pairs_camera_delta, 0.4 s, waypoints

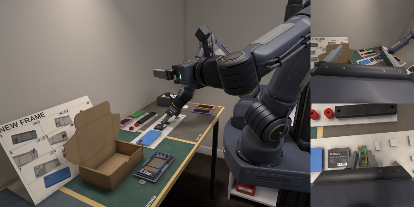R 64 103 1310, -48 70 52, 46 -31 83, 28. L 56 -102 610, -48 -19 86, 86 -29 42, 110. Camera 549, -4 -95 -32

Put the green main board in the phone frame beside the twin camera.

R: position x=+0 y=-3 z=-1 grip=-6 | L: position x=+0 y=+0 z=+0 rotation rx=+0.0 ry=+0.0 rz=+0.1
